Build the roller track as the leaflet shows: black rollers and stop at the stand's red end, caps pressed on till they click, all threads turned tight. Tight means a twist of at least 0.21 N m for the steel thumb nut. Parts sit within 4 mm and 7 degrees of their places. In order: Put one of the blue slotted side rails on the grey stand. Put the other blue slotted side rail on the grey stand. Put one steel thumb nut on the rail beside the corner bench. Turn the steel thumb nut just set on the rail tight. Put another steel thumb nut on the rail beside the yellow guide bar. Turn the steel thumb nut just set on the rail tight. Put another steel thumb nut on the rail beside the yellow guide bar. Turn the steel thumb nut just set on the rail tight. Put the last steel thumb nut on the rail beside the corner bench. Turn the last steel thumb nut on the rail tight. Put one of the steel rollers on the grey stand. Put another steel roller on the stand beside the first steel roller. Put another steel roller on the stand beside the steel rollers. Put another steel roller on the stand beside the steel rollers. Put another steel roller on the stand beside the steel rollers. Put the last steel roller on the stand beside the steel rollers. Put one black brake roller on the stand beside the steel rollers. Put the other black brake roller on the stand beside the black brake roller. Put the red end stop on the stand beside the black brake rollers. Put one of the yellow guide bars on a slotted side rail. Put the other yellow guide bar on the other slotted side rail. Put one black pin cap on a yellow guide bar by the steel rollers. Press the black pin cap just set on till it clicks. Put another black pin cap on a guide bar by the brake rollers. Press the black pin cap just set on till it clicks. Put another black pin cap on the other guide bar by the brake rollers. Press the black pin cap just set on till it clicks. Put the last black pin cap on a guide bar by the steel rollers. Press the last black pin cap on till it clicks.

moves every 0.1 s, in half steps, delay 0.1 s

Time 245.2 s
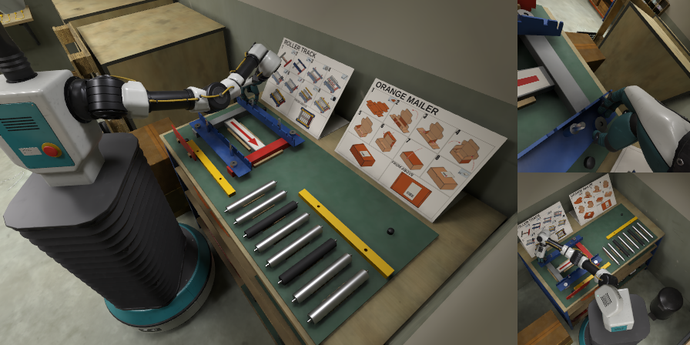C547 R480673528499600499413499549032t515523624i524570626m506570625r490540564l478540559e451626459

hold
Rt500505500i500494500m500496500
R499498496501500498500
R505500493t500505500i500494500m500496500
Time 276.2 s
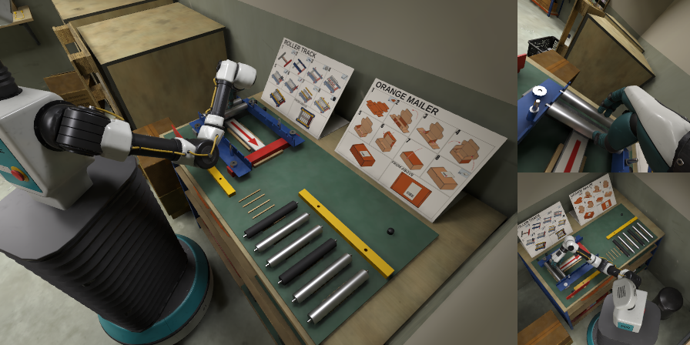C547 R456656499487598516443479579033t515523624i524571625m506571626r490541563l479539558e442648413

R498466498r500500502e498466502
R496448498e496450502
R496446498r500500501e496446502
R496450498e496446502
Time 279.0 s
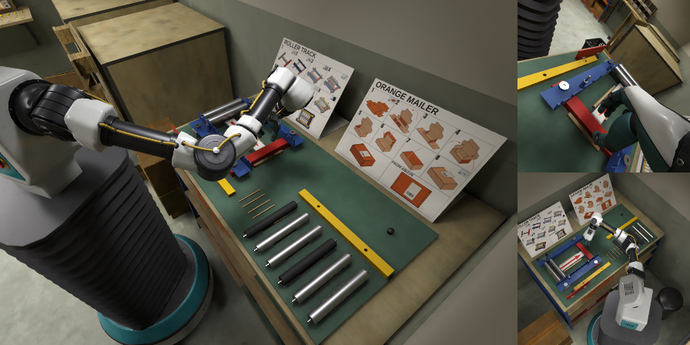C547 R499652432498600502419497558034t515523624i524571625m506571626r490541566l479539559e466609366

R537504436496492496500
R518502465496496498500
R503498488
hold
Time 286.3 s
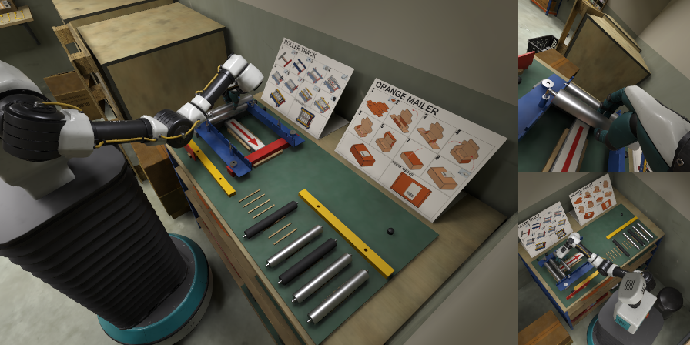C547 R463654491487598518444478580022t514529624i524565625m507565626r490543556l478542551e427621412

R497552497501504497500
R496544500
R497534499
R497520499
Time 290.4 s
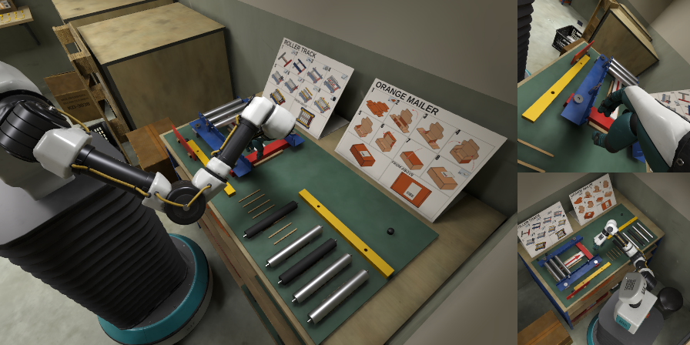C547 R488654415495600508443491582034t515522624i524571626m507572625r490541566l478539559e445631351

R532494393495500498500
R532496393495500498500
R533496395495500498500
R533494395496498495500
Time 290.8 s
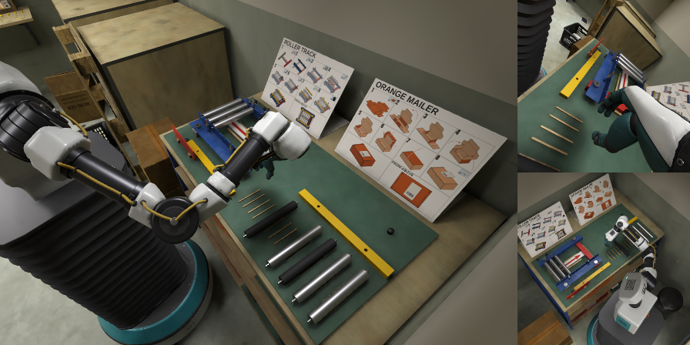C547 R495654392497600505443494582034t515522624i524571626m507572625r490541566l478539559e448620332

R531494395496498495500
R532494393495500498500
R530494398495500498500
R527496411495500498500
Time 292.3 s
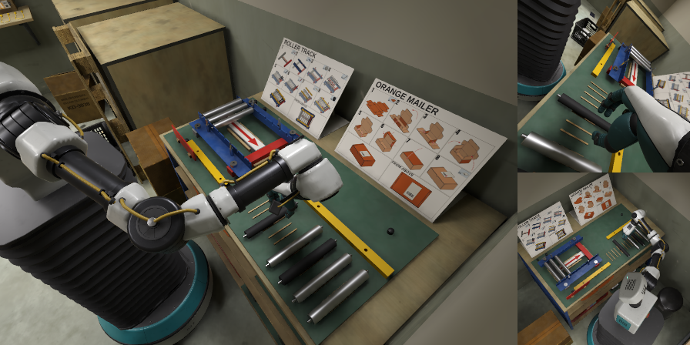C547 R507653358500600500443500582034t515522624i524571626m507572625r490541566l478539559e448604317

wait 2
B499494499
B498484499
B496475498
B495471497
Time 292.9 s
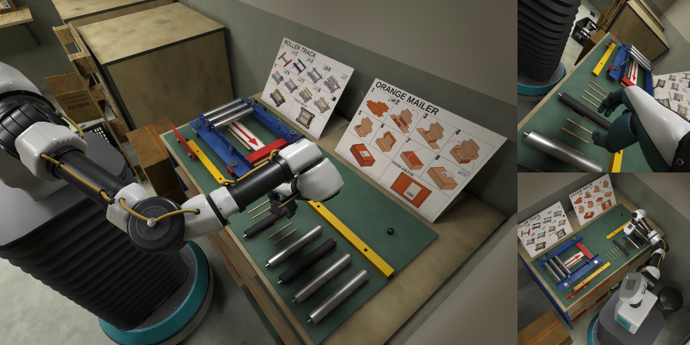C547 R508653356500600499443501582034t515522624i524571626m507572625r490541566l478539559e450604314

B496473497
B497479498
B498490500
hold
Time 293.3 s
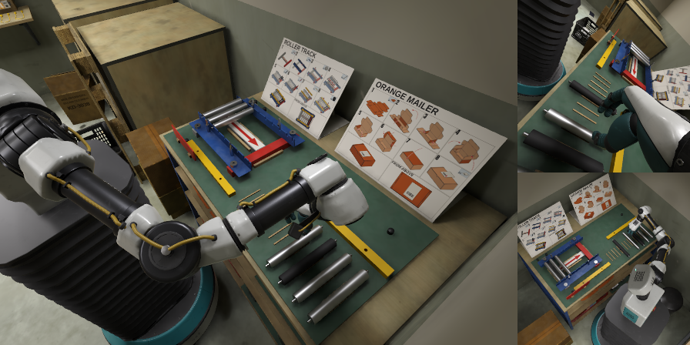C547 R516654344499600500443499582034t515522624i524571626m507572625r490541566l478539559e457604304

hold
hold
hold
hold
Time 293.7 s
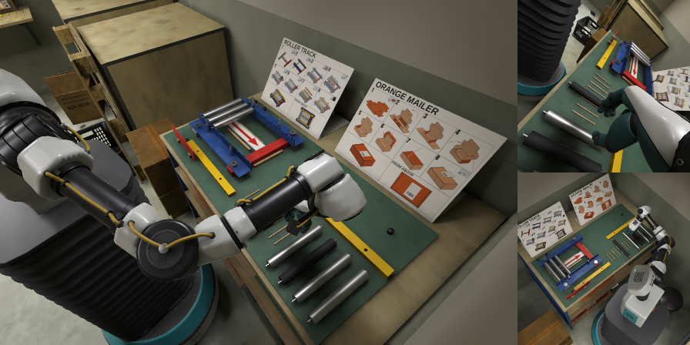C547 R515653346500600499443501582034t515522624i524571626m507572625r490541566l478539559e457603304

hold
R496496502
hold
hold
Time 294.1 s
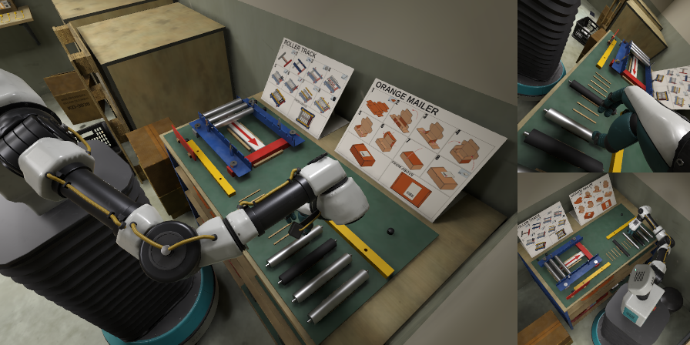C547 R516653345499600500443500582034t515522624i524571626m507572625r490541566l478539559e457604304

hold
R496526500
R496556500
R495576503
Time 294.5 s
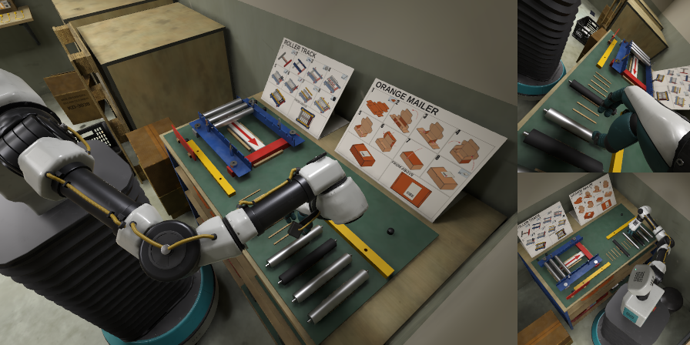C547 R516655345500600499443500582034t515522624i524571626m507572625r490541566l478539559e457605305

R495580503
R494578501
R496570500
R497552499
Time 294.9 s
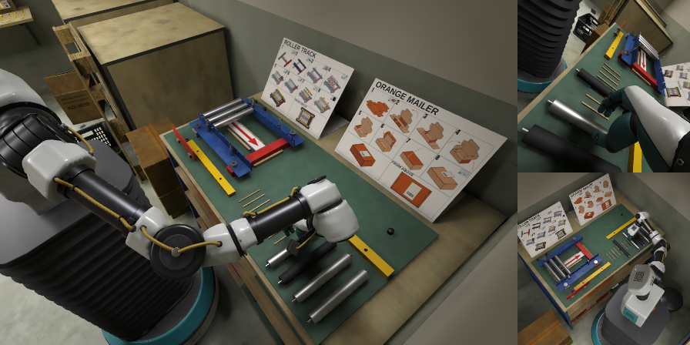C547 R515673345499600500443500582034t515522624i524571626m507572625r490541566l478539559e455615310

R496532500t500504500i500494500m500495500
R496514500
R497504499t500504500i500494500m500495500
R498498501t500504500i500499500m500495500
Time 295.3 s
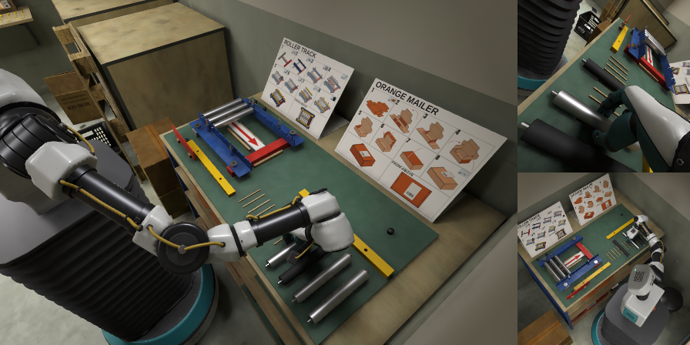C547 R515682345499600500443500582028t515525624i524567626m506568625r490541566l478539559e455619315

Rm500499500
Rt500504499i499495499m500498499
Rt501515496i498489497m499492497r500500498l501500498
Rt502526491i498483495m499487495r500500497
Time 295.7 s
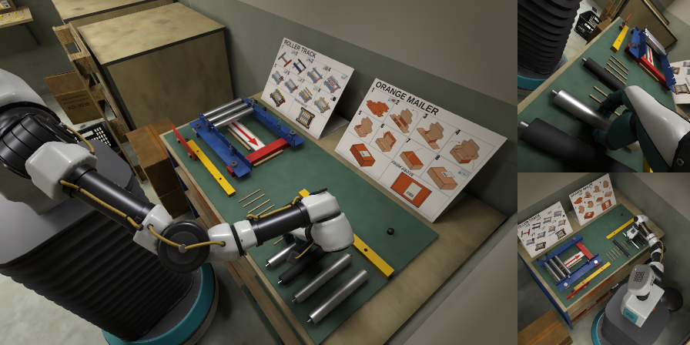C547 R515682345500600500443500582025t515527624i524567626m507567626r490541566l478539559e455620316

Rt503529489i498482494m499485494l501500497
R496480500t503529489i498482494m499485494r500500497
R496452500r500500497l501500498
R496420502t504529489l500500498
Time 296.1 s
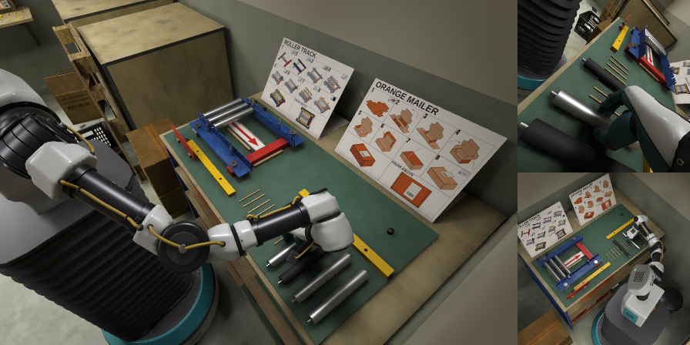C547 R515681345499600500443500582022t515528624i524565626m506565625r490540563l479539556e455619315

R494396507r500500497l500500498
R488402530501500502500
R478432566504500503500r500501497l500501498
R473462592506500504500
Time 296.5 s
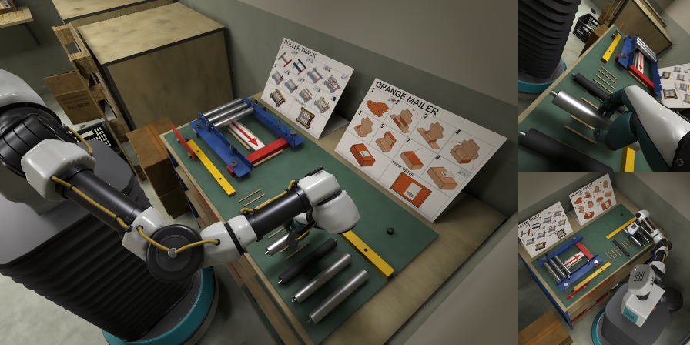C547 R514663348499600499443500582022t515528624i524564626m506565625r490540559l479539554e456610307

R471480604506500504500
R472488606506500504500m500486494r500501498l500501498
R472490606506500504500
R470490607506500504500
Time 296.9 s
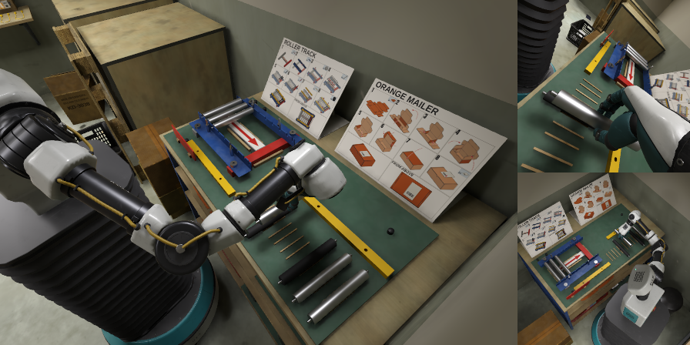C547 R509659369497600503443495582022t515528624i524564626m506565625r490541557l478541552e456617314

R470490605505500502500r499502499l500501499
R470490605505500502500
R471490604505500502500
R470490605506500504500
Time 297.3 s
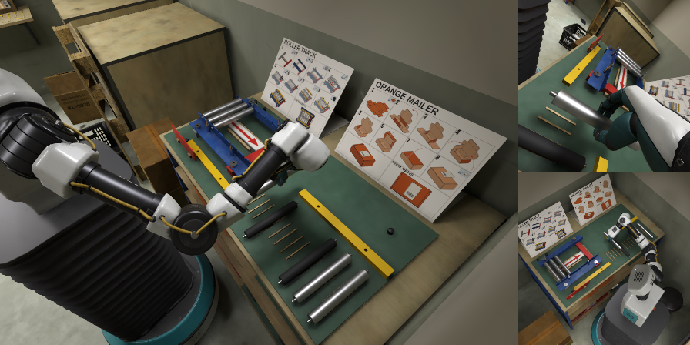C547 R503657392494600507443491582022t515528624i524564626m506565625r490543556l478542551e456626331

R470490605506500504500
R471490604505500502500
R471488604505500502500
R470488602505500502500
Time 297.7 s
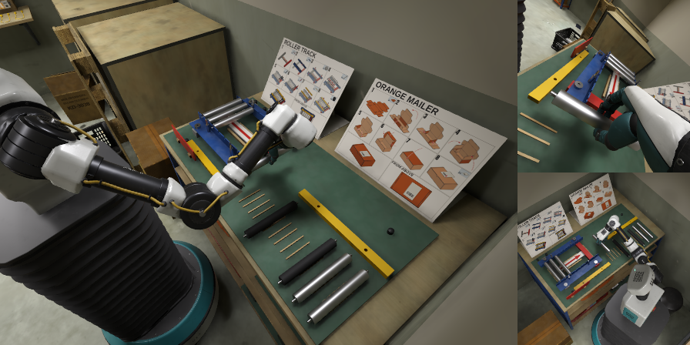C547 R497656415491599511444486581022t515528624i524564626m506565625r490543556l478542550e453632351

R470490605506500504500
R470490605506500504500
R470490605505500502500
R471490598505500502500
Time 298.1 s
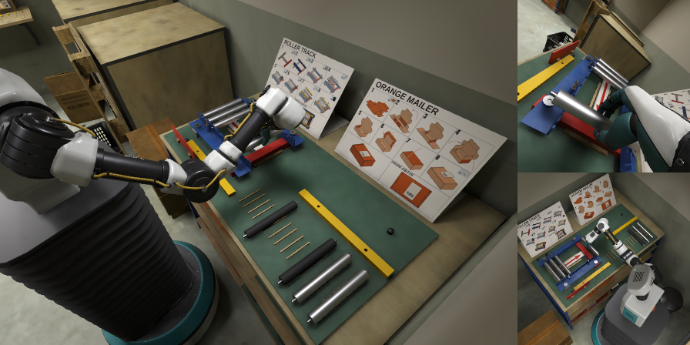C547 R491655438488598515444481581022t515528624i524564626m506565625r490543556l478542550e449631371

R474490585505500502500
R482490561
R491492528502500499500
hold
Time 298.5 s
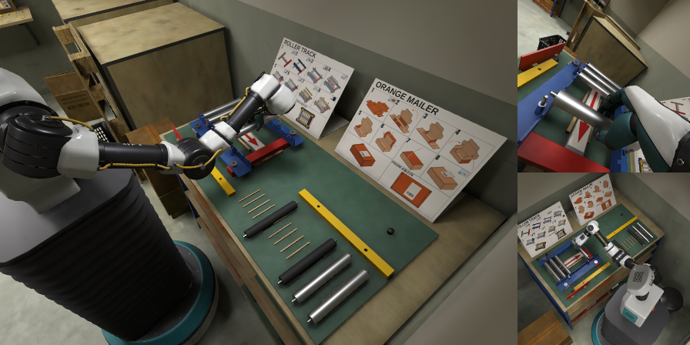C547 R486654457487598517444478580022t515528624i524564626m506565625r490543556l478542550e446626385

hold
Rt505530488
hold
B501504500
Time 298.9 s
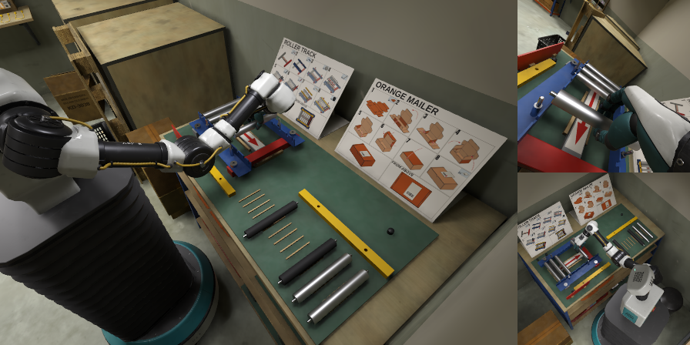C547 R486654457487598518444478580021t515528624i524564626m506565625r490543556l478542550e446625386

B503516500
B507531499
B510543499
B511550499
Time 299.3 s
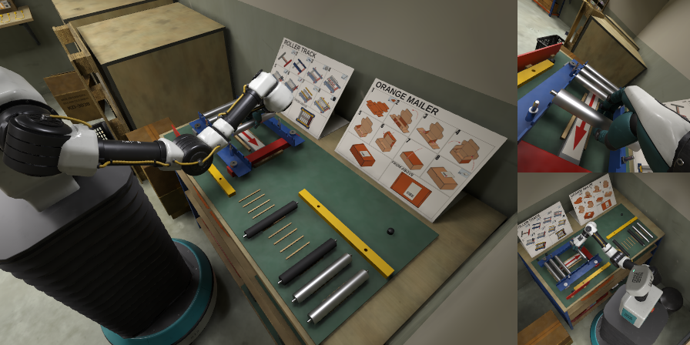C547 R484654461487597518444477580021t516528624i524564626m506565625r490543556l478542550e442626391

B510548499
B509540499
B506527500
B502511500
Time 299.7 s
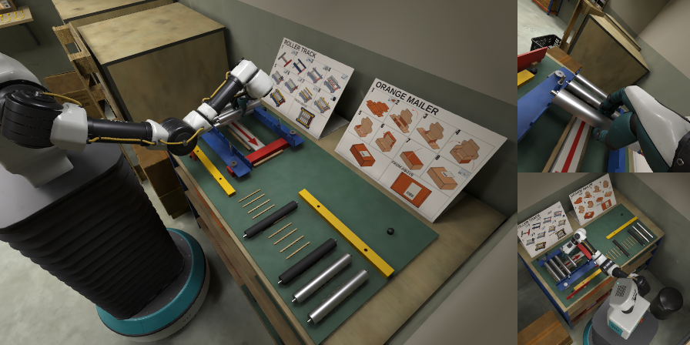C547 R470654481487598517444478580021t516528624i524564626m506565625r490543556l478542550e430625408

hold
hold
hold
hold
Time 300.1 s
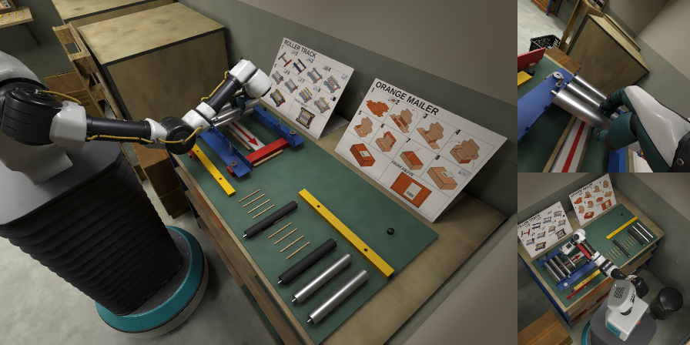C547 R470654481487597518444478580021t516528624i524564626m506565625r490543556l478542550e429626410

hold
hold
hold
hold
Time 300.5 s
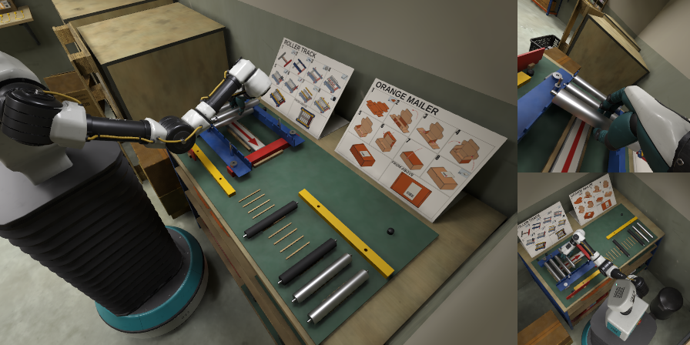C547 R469654482487598518444478580021t516528624i524564626m506565625r490543556l478542550e428625411

hold
hold
R496518500
R496542500
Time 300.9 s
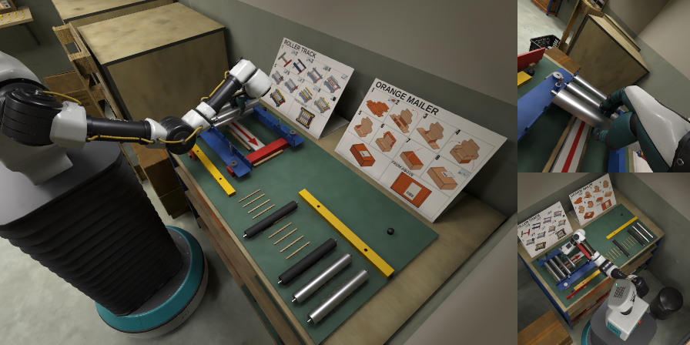C547 R469654482487598518444478580021t516528624i524564626m506565625r490543556l478542550e428625410

R495552498
R497546499
R497532499
R497518499
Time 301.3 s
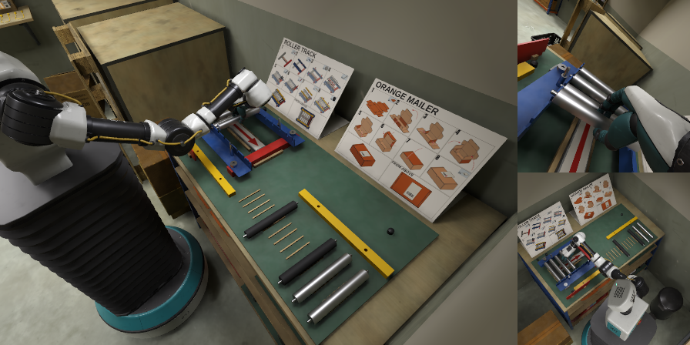C547 R469665481487598518444478580021t516528624i524564626m506565625r490543556l478542550e427627410

R496510500
R496508500
R497506499
R497504499
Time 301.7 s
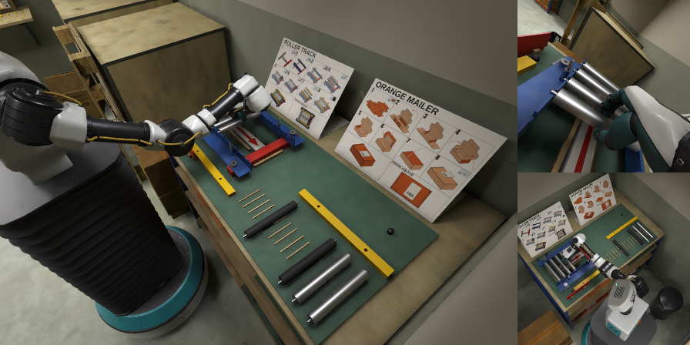C547 R469669481487598518444478580021t516528624i524564626m506565625r490543556l478542550e427628410

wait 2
R497498499t502523492i497487496m499490496
Rt501508498i499495499m500496499
Rt500499500i500501500m500501500
Rt500497500i501503500m500503500
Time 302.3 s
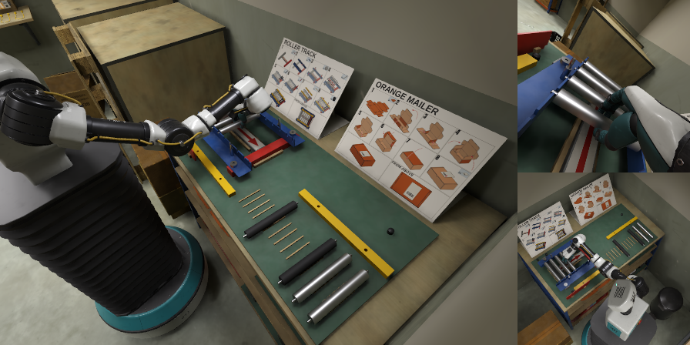C547 R469670481487597518444478580022t515528624i524565626m506565625r490543556l478542550e427627410

Rt500495500i500505500m500505500
Rt500495500i500506499m500506500r500498504l501498504
Rt500497500i500504499m500506500l501497504
Ri500501500m500505500r500498507l500499504
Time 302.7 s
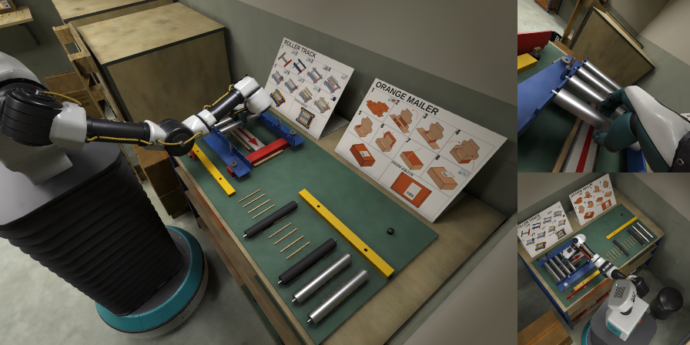C547 R469670481487597518444478580031t515523624i524570626m506569625r490543556l478542551e427627410

R496492502t500501500m500505500l500499502
R499470498r500500504l500500502
R503444492500502500500t500500501m500504501r500500502
R514430478497512499500m500498501r500500502l501500502
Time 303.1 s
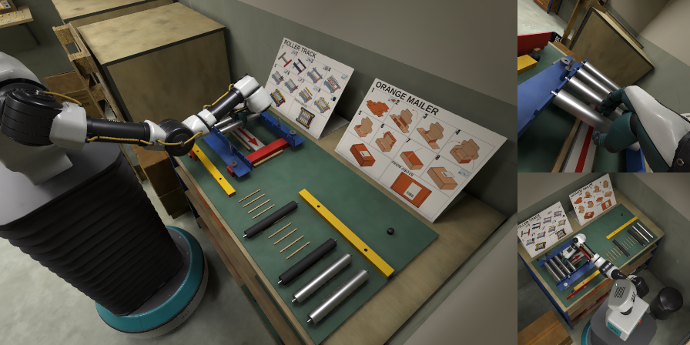C547 R469668481487597518444478580035t515523624i524571626m506574625r490541563l478539555e427627410

R522436463497524499500m500497500r500500502
R533458449497538499500l501500502
R542484438497548499500m500498500r500499501
R547494431497552499500t500500499l500500502
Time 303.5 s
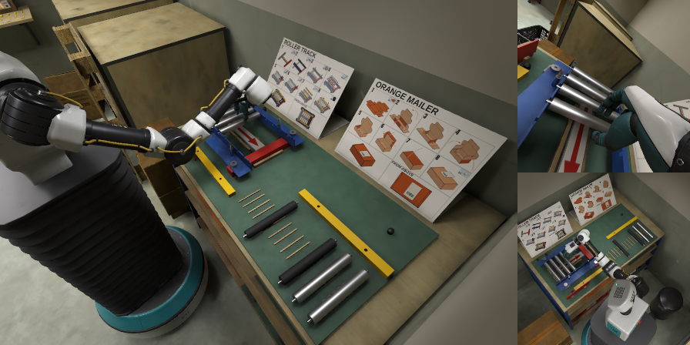C547 R475656474491598518459479589034t515522625i524571626m506572625r490541565l479539558e429631402

R544496428497552499500
R541494428496552500500
R541494428496552500500
R542494425496554500500
